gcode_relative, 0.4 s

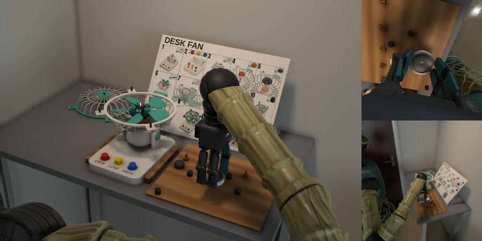R 489 -471 903, 0 -1 -100, -98 21 0, 56. Camera -397 -619 1543, 84 22 -49, 28 -96 4

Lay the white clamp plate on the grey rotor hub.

G91 G1 X33.2 Y53.3 Z68.8 A0.0 B0.0 C0.0 S44.8
